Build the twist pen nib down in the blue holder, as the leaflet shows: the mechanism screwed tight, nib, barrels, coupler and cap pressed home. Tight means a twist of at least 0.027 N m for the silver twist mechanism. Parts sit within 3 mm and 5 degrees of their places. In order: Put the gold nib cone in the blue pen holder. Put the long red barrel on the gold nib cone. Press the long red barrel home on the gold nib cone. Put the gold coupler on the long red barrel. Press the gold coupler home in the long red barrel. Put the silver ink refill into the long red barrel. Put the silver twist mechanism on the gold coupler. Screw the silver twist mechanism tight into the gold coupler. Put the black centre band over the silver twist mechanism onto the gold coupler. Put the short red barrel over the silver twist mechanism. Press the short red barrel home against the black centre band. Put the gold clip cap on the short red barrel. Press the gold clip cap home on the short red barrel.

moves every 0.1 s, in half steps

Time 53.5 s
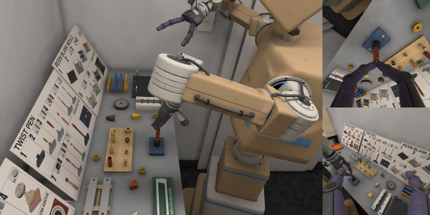C538 R514599487429545445437496578126t500426646i500574647e587592565 L506664427474594523433500426002t500510647i500491647e509573366

Lt500502500i500498500
Lt500504500i500496500
Lt500508499i500492499
Lt500506499
Li500496500
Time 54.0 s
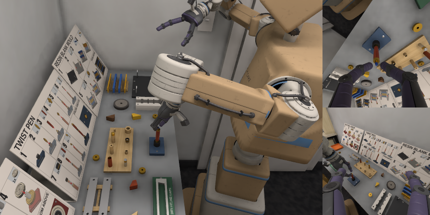C538 R514599487429545445437496578126t500426646i500574647e587592565 L507664427474594523433500426017t500517646i500484646e509573366

hold
L501488496t500502500i500498500
L499470496
L485464483497494495500
L462472463492486488500
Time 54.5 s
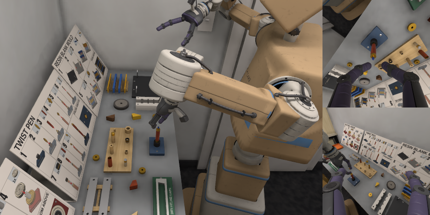C538 R514599487429545445437496578126t500426646i500574647e587592565 L504659425476595521436500424021t500519646i500482647e510570364

L443490445491480484500
L433512435489476480500
L427530432488476479500
L430538436487476481500e494520497
L439540442489478484500e494522511
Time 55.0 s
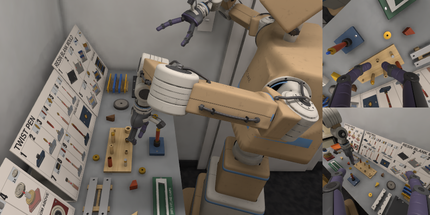C538 R514599486429545446437496578126t500426646i500574647e587592565 L486665408491599507454502411021t500519646i500482647e509573356

L450538452490480486500
L462536463492484488500
L473534471494488491500
L483530481495492495500
L494522491
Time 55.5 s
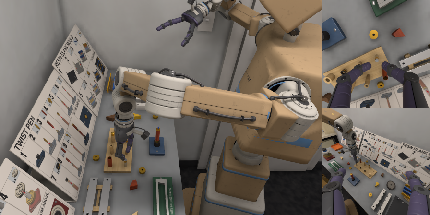C538 R514599486429545446437496578126t500426646i500574647e587592565 L477675400500600500464501407021t500519646i500482647e508580361

L501514496
hold
hold
hold
L500508498
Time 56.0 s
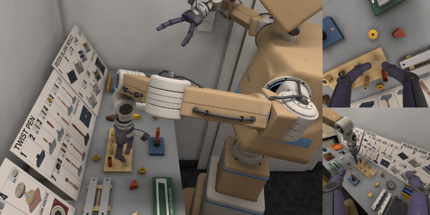C538 R514599486429545445437496578126t500426646i500574647e587592565 L477676400500600500464500407021t500519646i500482647e507581361

L502518498
L502524498
L502522498
L502518498
L502512498
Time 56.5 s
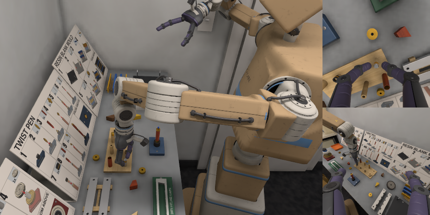C538 R514599486429545445437496578126t500426646i500574647e587592565 L477682400500600500464500407021t500519646i500482647e507585362

hold
L502500498
hold
Lt500496500i500505500
hold
Lt500496500i500505500
